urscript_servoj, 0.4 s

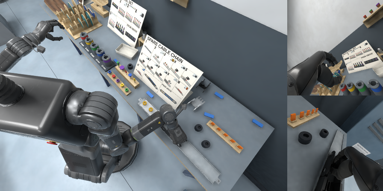R joints -12 -2 58 123 -30 -104 67, 46 -546 23, -3 -2 -100, -70 -71 4, 8, tips 16 31 124, 18 64 125, 7 45 62, -10 43 56, -22 42 51. L joints 26 57 -23 138 17 -53 50, 468 200 330, 68 -19 -71, -68 18 -71, 41, tips 15 -19 124, 24 -75 125, 6 -74 125, -10 -40 66, -22 -39 59. Torso joints 396. Base. Camera -117 -401 817, 45 11 -88, 17 -99 -3
servoj([-0.2154, -0.0316, 1.0162, 2.1526, -0.5173, -1.8235, 1.1693]) # right
rq_move(233) # right
set_thumb([0.016, 0.031, 0.124]) # right
set_index([0.018, 0.064, 0.125]) # right
set_middle([0.007, 0.045, 0.062]) # right
set_ring([-0.010, 0.043, 0.056]) # right
set_little([-0.022, 0.042, 0.051]) # right
servoj([0.4514, 0.9997, -0.4091, 2.4018, 0.2946, -0.9234, 0.8753]) # left
rq_move(147) # left
set_thumb([0.015, -0.019, 0.124]) # left
set_index([0.024, -0.075, 0.125]) # left
set_middle([0.006, -0.074, 0.125]) # left
set_ring([-0.010, -0.040, 0.066]) # left
set_little([-0.022, -0.039, 0.059]) # left
set_torso([0.396])
set_base([0.000, 0.000, 0.0000])

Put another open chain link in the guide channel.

servoj([-0.2197, -0.0315, 1.0117, 2.1460, -0.5145, -1.8194, 1.1792]) # right
rq_move(255) # right
set_thumb([0.021, 0.059, 0.113]) # right
set_index([0.020, 0.036, 0.113]) # right
set_ring([-0.011, 0.043, 0.055]) # right
set_little([-0.021, 0.041, 0.051]) # right
servoj([0.4502, 0.9995, -0.4093, 2.4014, 0.2931, -0.9225, 0.8755]) # left
rq_move(146) # left
set_thumb([0.015, -0.018, 0.124]) # left
set_middle([0.006, -0.075, 0.125]) # left
set_ring([-0.010, -0.040, 0.065]) # left
set_little([-0.022, -0.039, 0.060]) # left
set_base([0.000, 0.000, 0.0001])
